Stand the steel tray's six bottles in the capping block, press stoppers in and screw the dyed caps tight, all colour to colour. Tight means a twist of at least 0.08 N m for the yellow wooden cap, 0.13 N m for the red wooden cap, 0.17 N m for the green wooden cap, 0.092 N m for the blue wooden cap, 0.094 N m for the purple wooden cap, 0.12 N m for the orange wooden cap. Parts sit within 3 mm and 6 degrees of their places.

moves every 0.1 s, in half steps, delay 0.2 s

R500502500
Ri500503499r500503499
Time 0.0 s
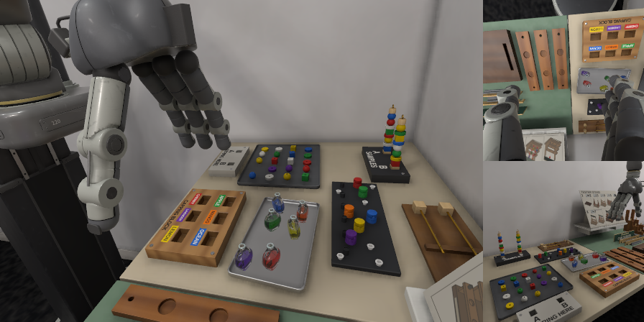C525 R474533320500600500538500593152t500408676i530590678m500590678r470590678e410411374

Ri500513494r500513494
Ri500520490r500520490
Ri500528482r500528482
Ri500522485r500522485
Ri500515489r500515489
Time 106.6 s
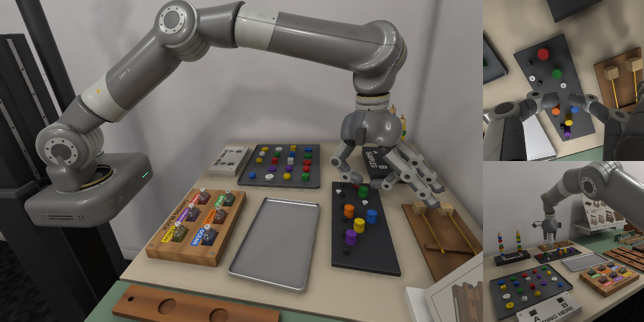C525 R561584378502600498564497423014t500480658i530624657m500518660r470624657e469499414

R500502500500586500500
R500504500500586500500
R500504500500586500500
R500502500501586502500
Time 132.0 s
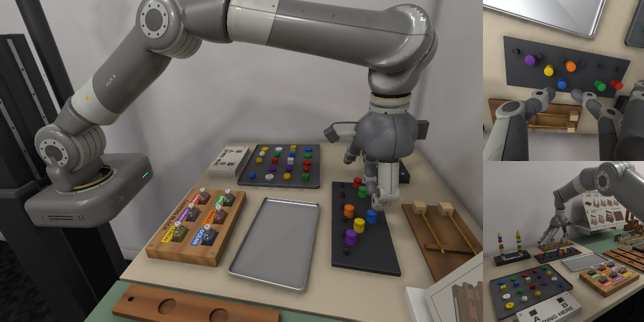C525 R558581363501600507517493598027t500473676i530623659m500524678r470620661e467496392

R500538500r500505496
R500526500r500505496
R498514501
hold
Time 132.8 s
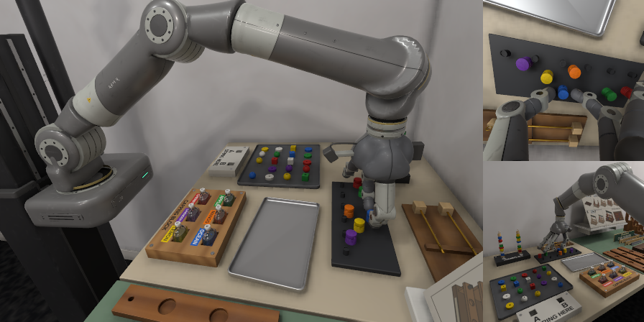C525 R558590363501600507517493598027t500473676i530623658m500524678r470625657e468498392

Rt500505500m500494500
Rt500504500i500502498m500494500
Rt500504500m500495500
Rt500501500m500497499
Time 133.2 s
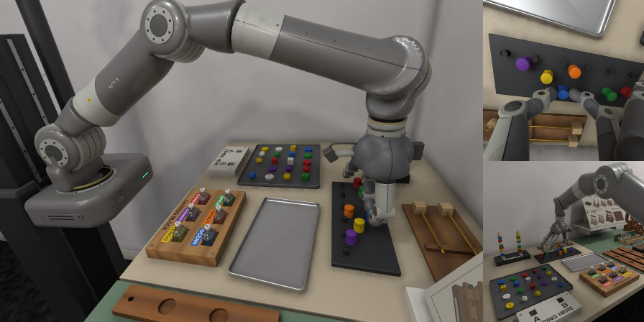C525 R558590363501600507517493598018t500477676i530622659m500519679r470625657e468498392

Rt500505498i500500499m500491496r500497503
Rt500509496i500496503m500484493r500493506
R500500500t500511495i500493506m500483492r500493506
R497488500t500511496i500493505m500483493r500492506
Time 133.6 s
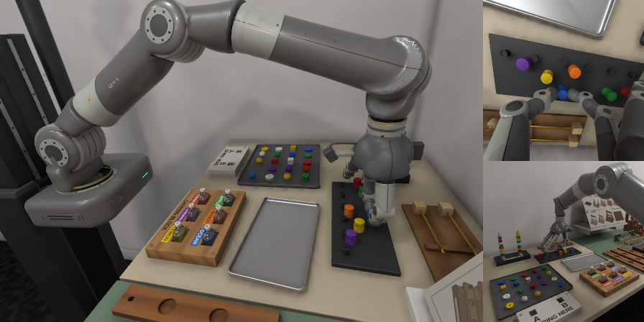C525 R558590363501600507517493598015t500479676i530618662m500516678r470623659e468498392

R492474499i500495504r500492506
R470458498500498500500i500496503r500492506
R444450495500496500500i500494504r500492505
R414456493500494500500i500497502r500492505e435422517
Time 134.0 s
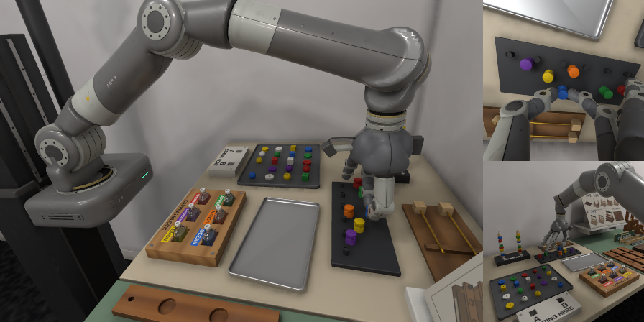C525 R555584362501600507517493598014t500479675i530611668m500516677r470613667e465493392

R394472490501494502500r500492505
R386484489500494503500i500499501r500492505
R383486489500492503500
R383488492500492503500
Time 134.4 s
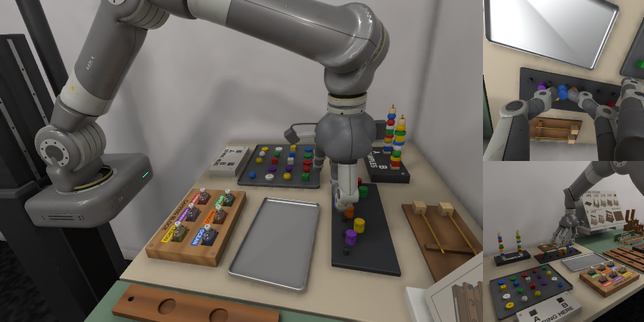C525 R534577360502600507512493599014t500479675i530608670m500516677r470604672e448476395

R383488492500494503500i500501500
R381488490501492502500
R380488488501492502500
R383488489500494503500
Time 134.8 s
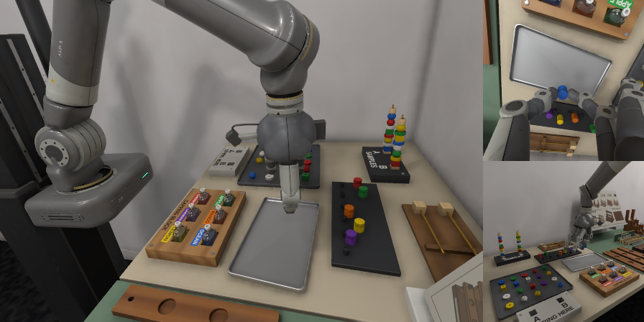C525 R508574359502600507506493600014t500479675i530607671m500516677r470600675e428463396

R386488489500494503500
R393488489500494503500
R404490490500494503500
R432494494
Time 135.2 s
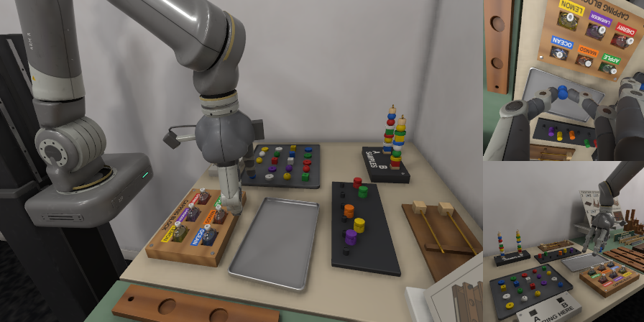C525 R483571356501600507501493600014t500479675i530607671m500516677r470600675e408456397

R459498496500498503500
R482502496
R496502498
R502502499501500502500
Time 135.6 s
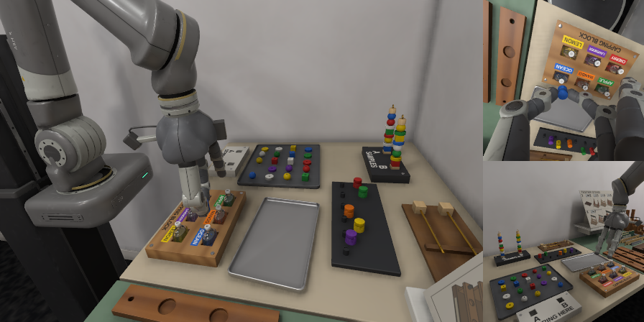C525 R473570356501600506499494600014t500479675i530607671m500516677r470600675e399455398

hold
R500502500
hold
R500510500500494500500
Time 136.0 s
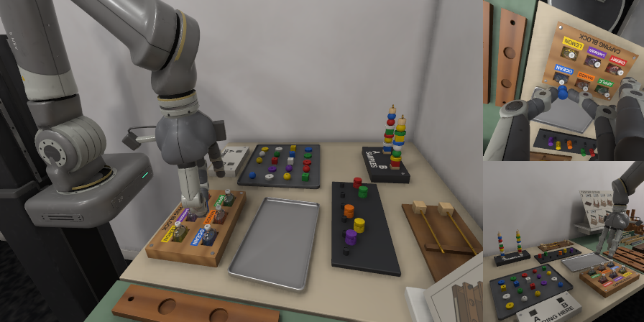C525 R473570356500600507499493600014t500479675i530607671m500516677r470600675e399455398

R500520500500486500500
R500532500500478500500
R500540500500476500500
R500536500500484500500
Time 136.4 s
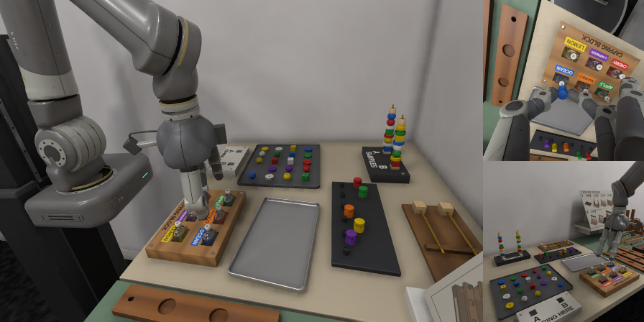C525 R473573356499600507489493599014t500479675i530607671m500516677r470600675e402455397

R500528500500492500500
R500520500
R500518500
R500512500
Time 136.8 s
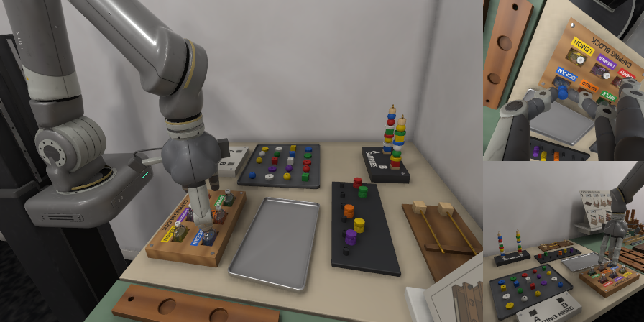C525 R473579356498600507481493598014t500479675i530607671m500516677r470600675e406456396

hold
hold
R500504500500514500500
R500504500500532500500
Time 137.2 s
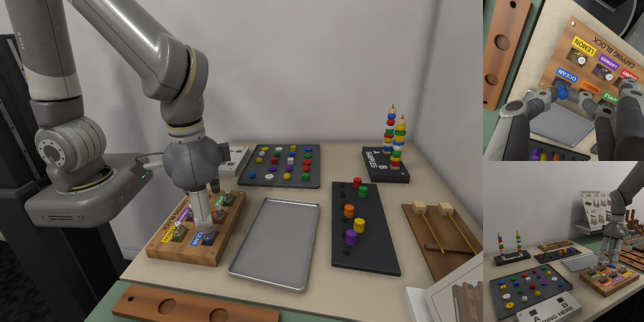C525 R473580356499600507481493598014t500479675i530607671m500516677r470600675e407456396

R497504500500558500500
R497504500500580500500
R500504500500590500500
R500504500500592500500
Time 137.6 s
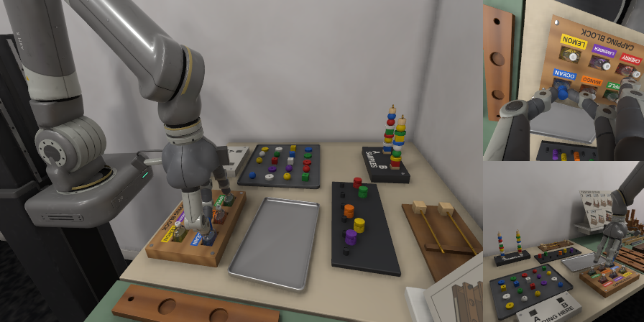C525 R473581356502600507522493597014t500479675i530607671m500516677r470600675e405456397

R500504500500590500500
R500504500500586500500
R500504500500586500500
R500504500500586500500
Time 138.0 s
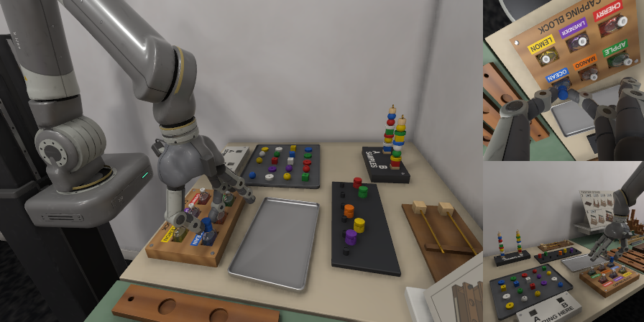C525 R473581356505600504579493561014t500479675i530607671m500516677r470600675e402455397

R500504500500586500500
R500504500500586500500
R500504500500584500500
R500504500500584500500
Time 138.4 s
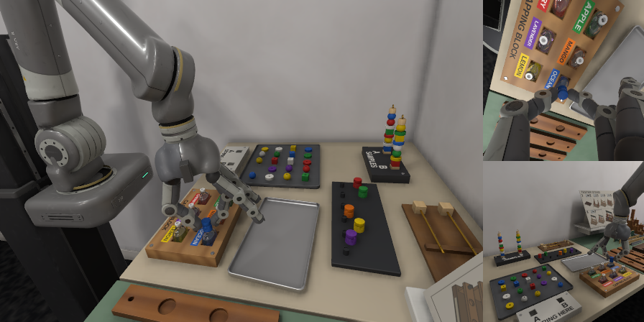C525 R473581356507600500600493500014t500479675i530607671m500516677r470600675e400455398

R500504500500584500500
R500504500500586500500
R500504500500586500500
R500504500500586500500
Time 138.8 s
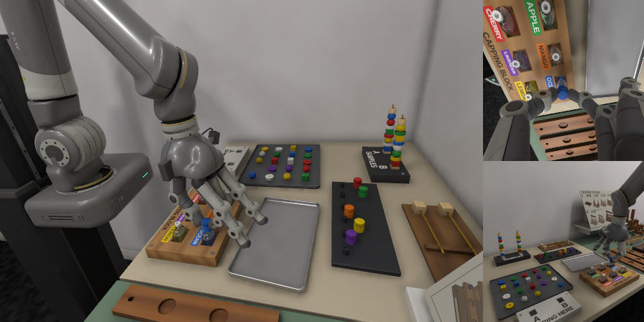C525 R473581355505600496580493440014t500479675i530607671m500516677r470600675e400455399

R500504500500588500500
R500504500500590500500
R500504500500592500500
R500504500500594500500
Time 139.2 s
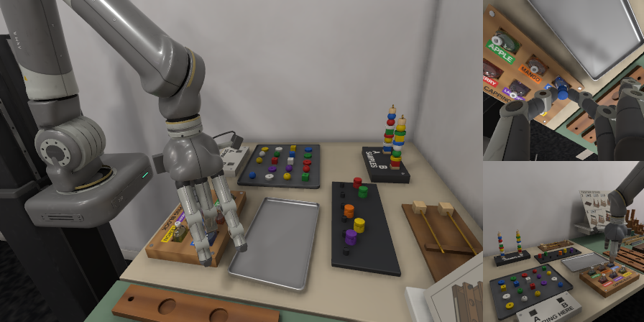C525 R473581355502600493525493403014t500479675i530607671m500516677r470600675e402455399

R500504500500596500500
R500504500500600500500e519502508
R502504499500602500500
R500504500498602501500
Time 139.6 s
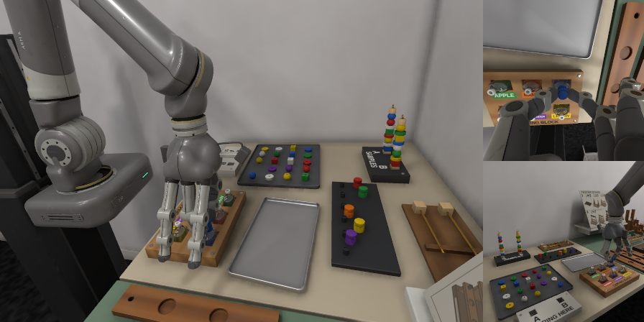C525 R473581355497600494453493412014t500479675i530607671m500516677r470600675e405456400

R499504498498606501500
R500504500500608500500t500511496m500484494
R500504500500608500500
R499504498500604500500
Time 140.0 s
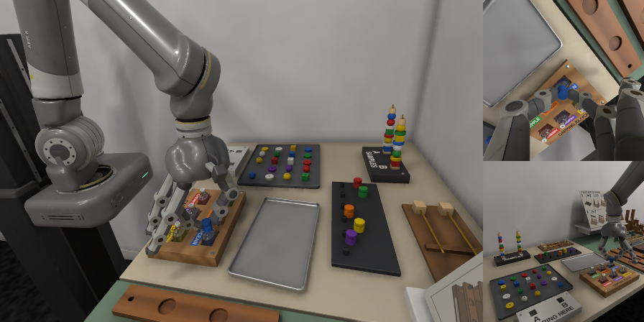C525 R473581356493600498404493474014t500479675i530607671m500516677r470600675e409456401

R500504500500598500500
R500504500500582500500
R500504500500556500500
R500504500500532500500
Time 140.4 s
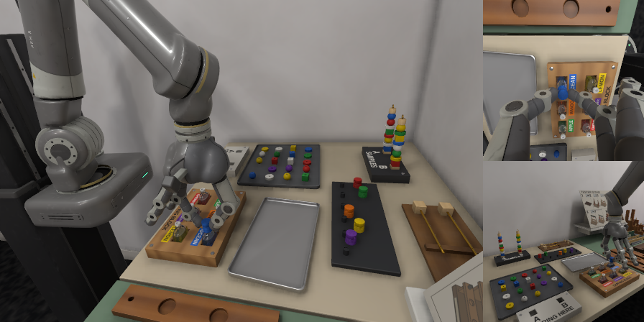C525 R473581356494600503411493545014t500479675i530607671m500516678r470600675e411457401

hold
hold
Rt500509497m500487495
R500502500t500503499m500495499
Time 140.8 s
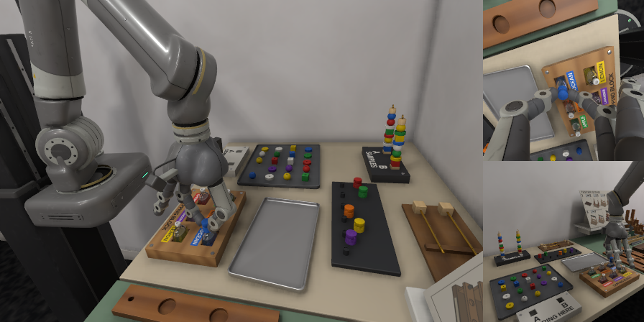C525 R473581356494600504419493558014t500479675i530607671m500516678r470600675e412457401

R500500500t500499500i500501500m500501500
Rt500498500m500502500
R500502500500488500500t500497500m500503500
R500502500500472500500t500496500i500501500m500503500
R502502499500446500500
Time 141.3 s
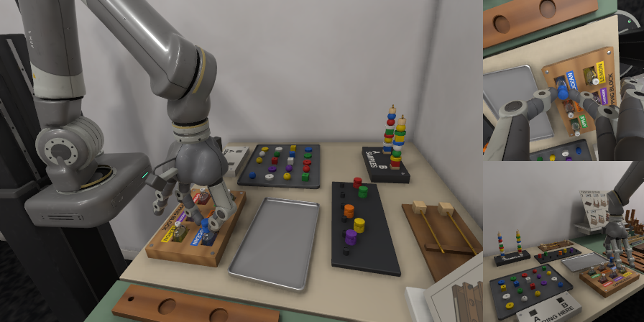C525 R473581356494600504416493554019t500477675i530607671m500519678r470600675e411457401

R502502499500424500500t500499500i500505497m500504500r500508495
R500502500500410500500i500511492r500514491
R498502501500402500500t500500501r500515490
R500502500499398498500t500499500i500511491r500515490
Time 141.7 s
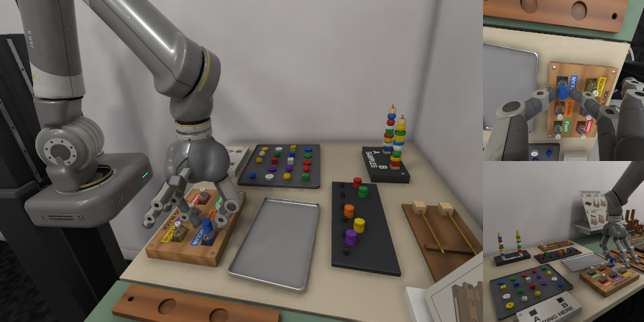C525 R473581355493600501400493504025t500474675i530612668m500523678r470606671e411457401

R500502500500398500500i500509493r500512490
R498502501500398500500i500508493r500509493
R500502500500398500500r500506495
R500502500500400500500
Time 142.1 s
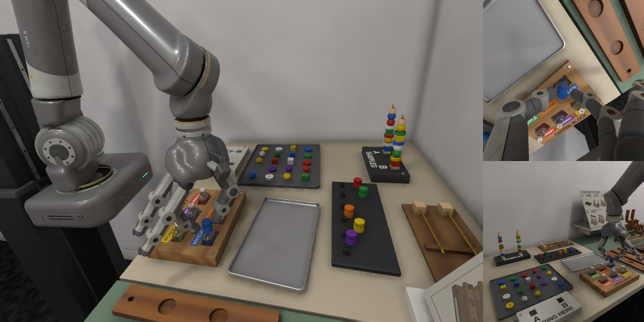C525 R473581355495600495427493432026t500474676i530622659m500524678r470622659e407456400

R500502500500402500500
R498502501500406500500
R500502500500408500500
R500502500500408500500
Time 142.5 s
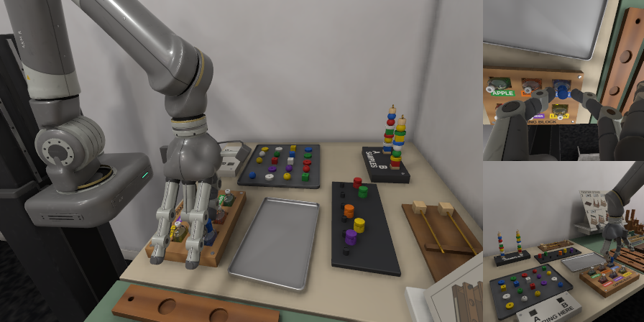C525 R473581355500600493493493401027t500474675i530624657m500524678r470624658e403455399

R499502498500410500500
R499502498500412500500
R500502500500414500500
R500502500501416502500
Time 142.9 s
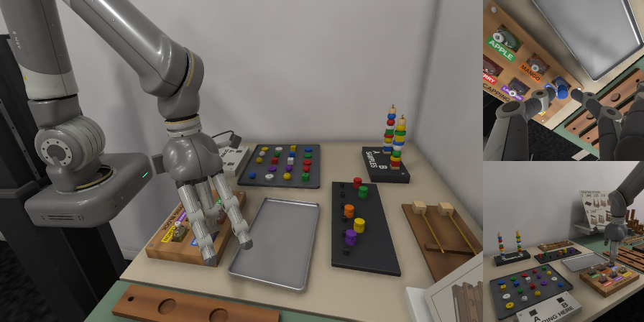C525 R473581355504600494559493419027t500474675i530624657m500524678r470623658e400455399

R500502500500416500500
R500504500500414500500
R499502498500414500500
R500502500500416500500
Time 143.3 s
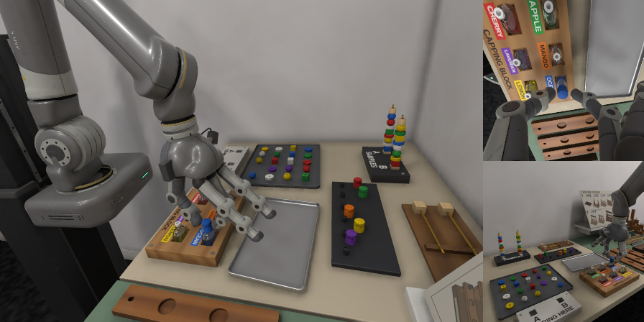C525 R473581356507600498596493472027t500474675i530624657m500524678r470623658e400455398

R500504500500416500500
R500504500500414500500
R502502499500422500500
R502502499500444500500
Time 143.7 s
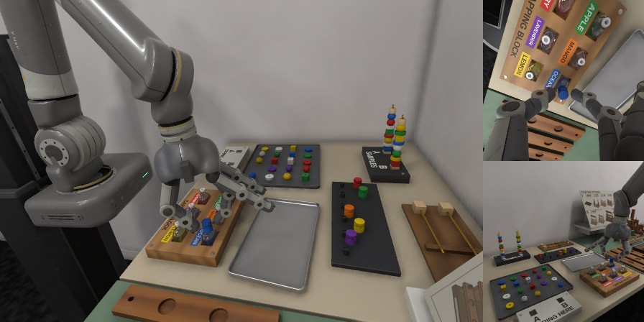C525 R473581356507600502593493536027t500474675i530624657m500524678r470623658e401455398

R500502500500466500500
hold
hold
Rt500501500m500498500
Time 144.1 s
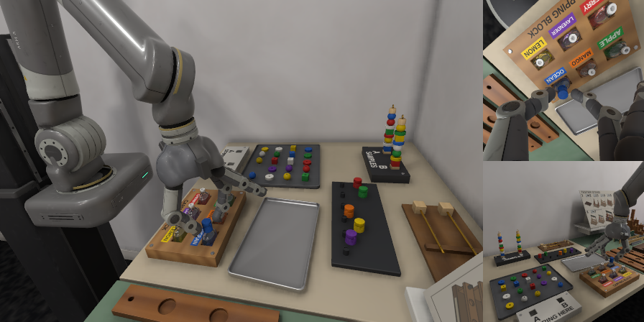C525 R473581356506600504578493562027t500474675i530624657m500524678r470623658e402455397

Rt500504500m500495500
Rm500495500
Rt500504501m500495500
Rt500504501m500495500
Rt500504500m500494500
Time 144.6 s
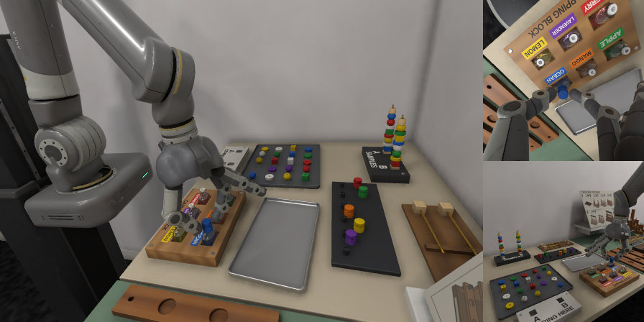C525 R473581356506600504579493561020t500477675i530624657m500519678r470623658e402455397

Rt500502499m500496498
Rt500511495i500497503m500481491r500499501
Rt500521491i500493506m500468483r500495504
Rt500526488m500463479r500491507
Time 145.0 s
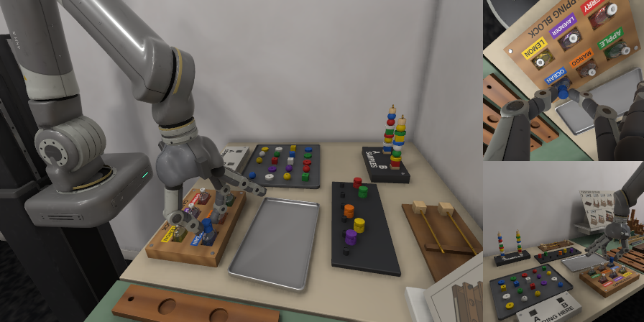C525 R473581356506600504579493561016t500478676i530624657m500517679r470623658e402455397

Ri500492506r500491507
Rt500525488i500492506m500463480r500492506
Ri500492506r500492505
Ri500492505r500492505
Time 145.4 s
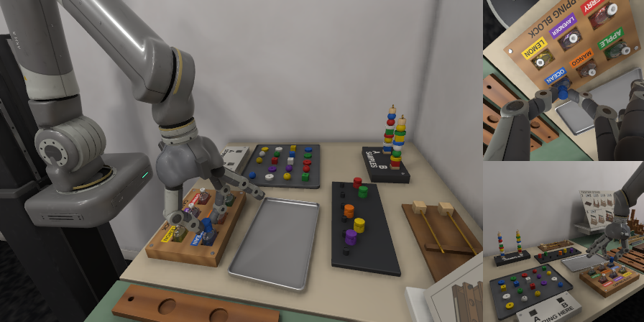C525 R473581356506600504579493561012t500480675i530616664m500516677r470615665e402455397

Ri500492505r500492505
Ri500493504r500492505
R499502498500510500500i500492505r500492504
R499502498500524500500
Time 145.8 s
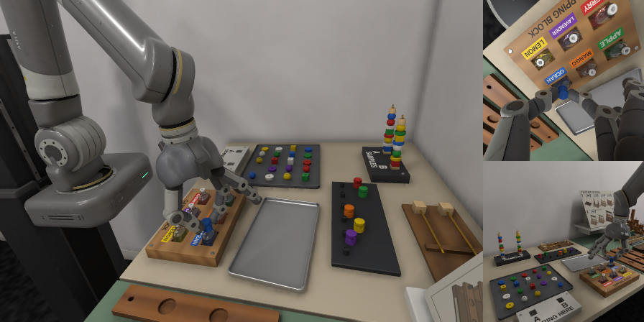C525 R473581356506600504579493561012t500480675i530607670m500516677r470606671e402455397

R500502500500548500500
R498502501500570500500i500498501r500495502
R498504501500582500500
R498504501500584500500
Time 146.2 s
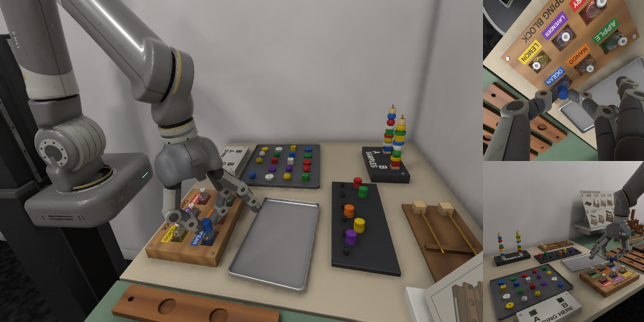C525 R473581355507600502592493538012t500480675i530600675m500516677r470598675e401455398

R500504500501584502500
R498504501501586502500
R500504503500584500500
R500504503500584500500
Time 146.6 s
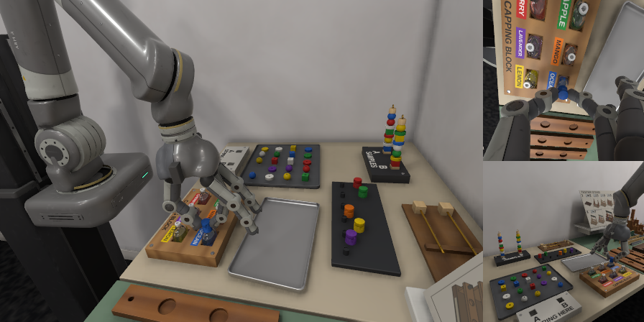C525 R473581355507600498596493474012t500480675i530599675m500516677r470595676e400455398

R500504500498584501500
R501504502498586501500
R501504502500586500500
R500504500500588500500
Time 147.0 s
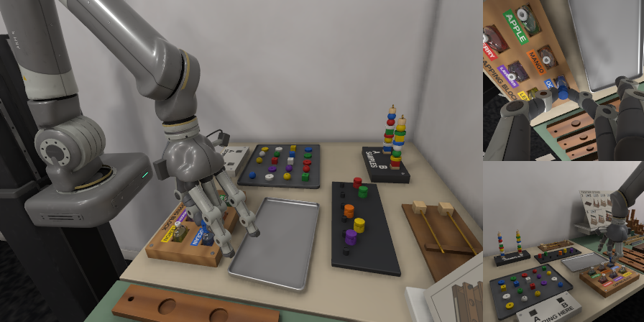C525 R473581356504600494561493421012t500480675i530599675m500516677r470595676e401455399

R500504500500592500500
R503504500500596500500
R503506500500598500500
R502506499500600500500e519504508
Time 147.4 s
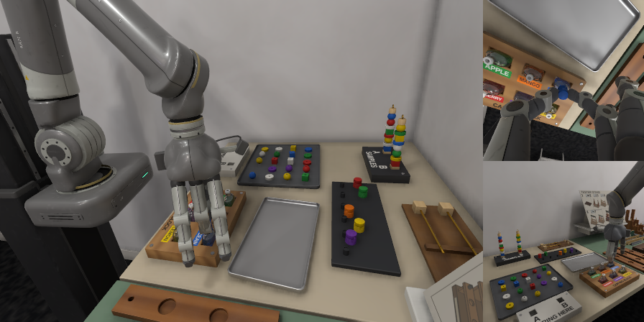C525 R473581356499600493497493400012t500480675i530599675m500516677r470595676e404455399

R502506499500600500500
R502506499500600500500
R502506499500594500500
R502506499500584500500
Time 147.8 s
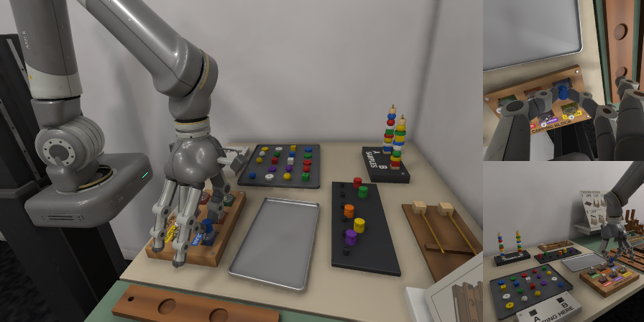C525 R473582356494600496429493430012t500481675i530599675m500516677r470595676e408456400

R500506497500572500500
R500506497498564501500
R502506499498560501500
R500506497499556498500
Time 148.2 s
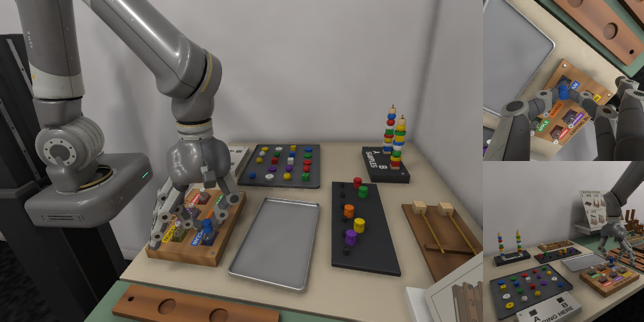C525 R473582356493600499402493484012t500481675i530599675m500516677r470595676e411457401

R500506497499552498500
R500506497500548500500
R500506497500546500500
R499506498500544500500
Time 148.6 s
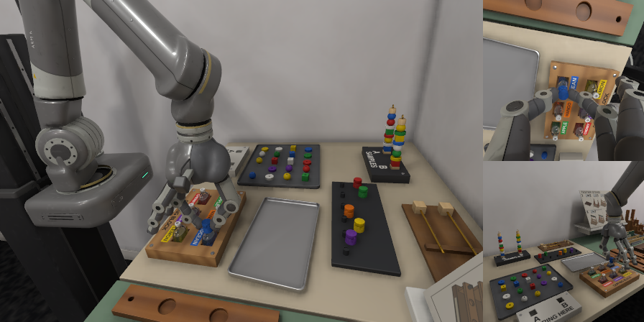C525 R473582356493600501404493525012t500481675i530599675m500516677r470595676e412457401

R499506498500538500500
R500506497500530500500
R500506497500518500500
R498506497500504500500
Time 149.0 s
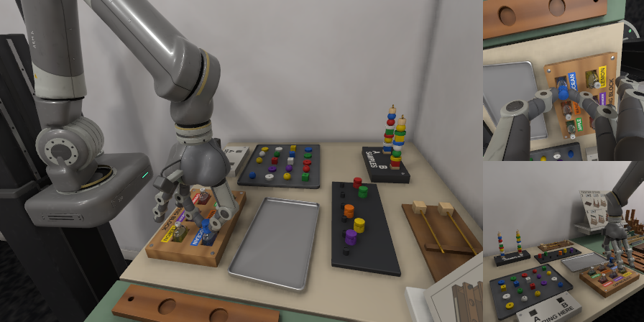C525 R473582356493600504415492553012t500481675i530599675m500516678r470595676e413457402

R498504497500486500500
R498502497500472500500
R498502497500468500500
R499502498500468497500
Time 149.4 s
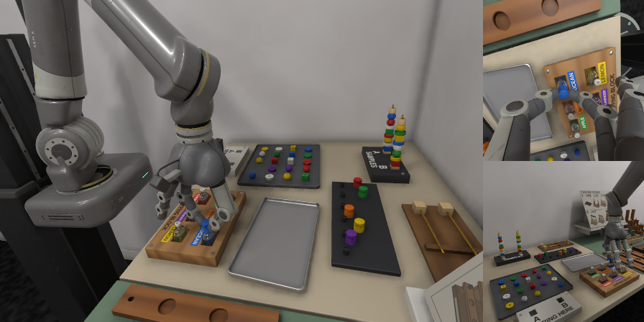C525 R473582356493600504414492550012t500481675i530599675m500516678r470595676e413457401

R500502500500480497500
R502502499500494500500
Rt500521491i500499500m500465481
Rt500516494i500497501m500472487r500497501
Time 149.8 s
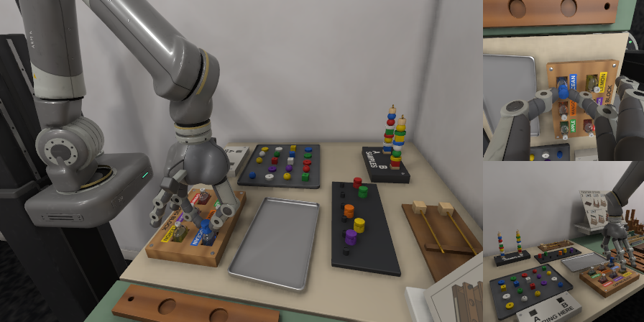C525 R473582356494600503406493534012t500481675i530599675m500516678r470595676e412457401

Rt500510497i500496502m500480492r500496502
Rt500505498i500499500m500490496r500498501
R500502500t500501500i500502499m500499500r500502499
R498500501t500499500m500501500
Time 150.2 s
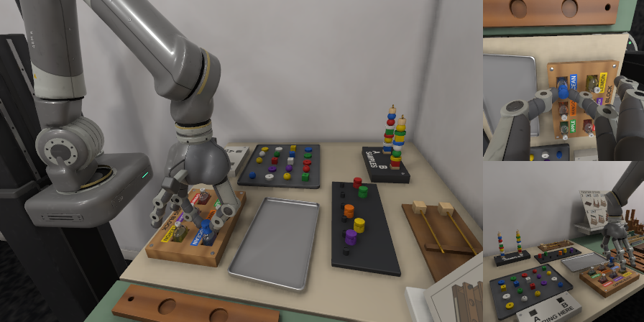C525 R473582355493600502406493534013t500480675i530596676m500516678r470592677e412457401

Rt500498500m500502500
R500500500t500496499m500503499
hold
R500494500500498500500
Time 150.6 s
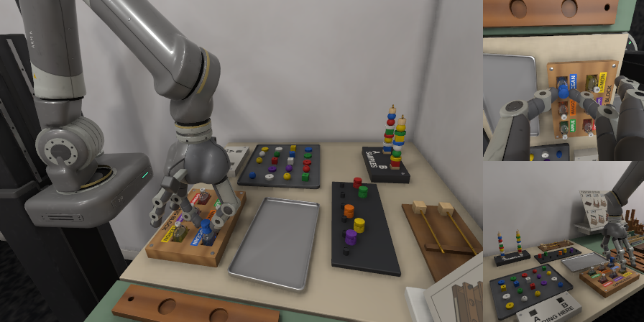C525 R473581356493600502406493534018t500478675i530598675m500519679r470594676e412457401

R500484500t500499500i500509495m500503500r500510495
R512474503500486500500t500499501i500516490r500516491
R530468510500466500500t500499501i500516490r500521488
R551474517500444500500t500499501i500516489r500519488
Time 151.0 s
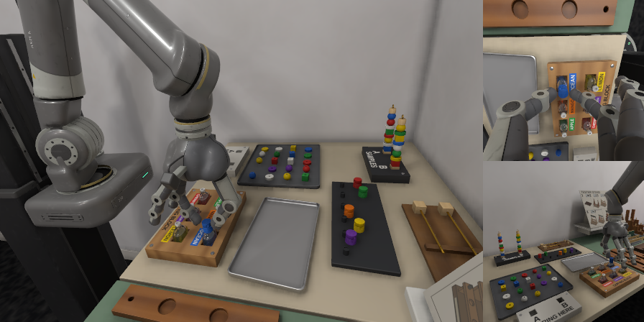C525 R473578356493600502406493532023t500476674i530602673m500522678r470599674e410457401

R567492525500422500500t500499501i500512491m500501500r500515490
R580506529500406500500i500508493r500509493
R589510530500398500500i500504496r500504496
R590510529500394500500i500504497r500502498
